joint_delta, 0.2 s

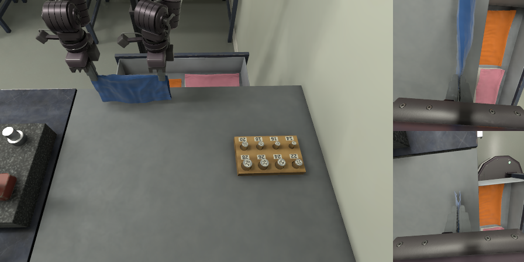R joints 14 3 -34 99 30 -111 91, 459 -64 1046, 0 0 -100, -100 -5 0, 2. L joints 2 -7 -3 107 -21 -111 -64, 446 152 1045, 0 0 -100, -100 -5 0, 2. Torso joints 945. Base. Camera 969 285 1626, -49 -2 -87, -5 100 1

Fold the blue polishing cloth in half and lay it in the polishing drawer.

R464522465545511500528498 L438502506556493505494498 B500500500
